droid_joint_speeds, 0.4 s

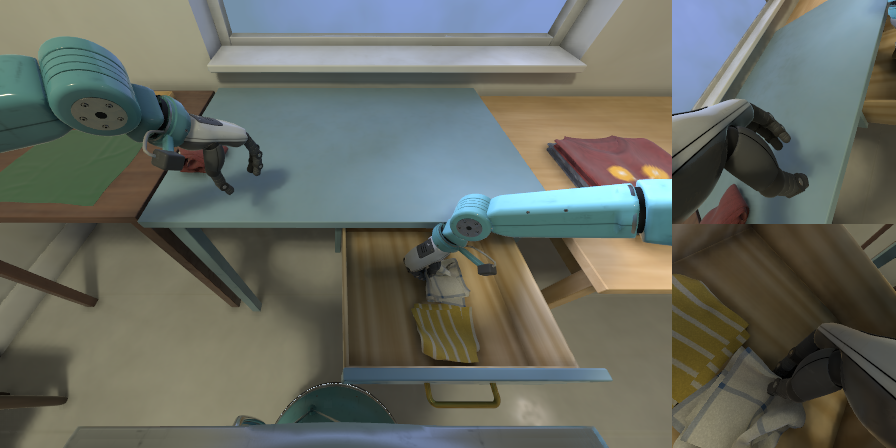R joints 100 45 -123 102 87 -42 -35, 452 -227 643, -1 -37 -93, 0 93 -37, 0, tips 16 37 126, 21 52 126, 6 51 127. L joints 116 57 -98 119 77 -56 32, 536 178 897, 0 0 -100, -82 57 0, 47, tips 16 -16 124, 21 -78 125, 4 -77 125. Torso joints 168. Base. Head 0 54. Camera 204 0 1210, 58 0 -81, 0 -100 0

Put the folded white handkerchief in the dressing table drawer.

[-0.08, -0.21, -0.02, -0.10, -0.17, -0.03, 0.24, 1.00, 0.000, 0.000, 0.000, 0.000, 0.000, 0.000, 0.000, 0.000, 0.000, 0.00, 0.00, 0.00, 0.00, 0.00, 0.00, 0.00, 0.51, 0.000, 0.000, 0.000, 0.000, 0.000, 0.000, 0.000, 0.000, 0.000, 0.000, 0.000, 0.000, 0.000, 0.00, 0.00]
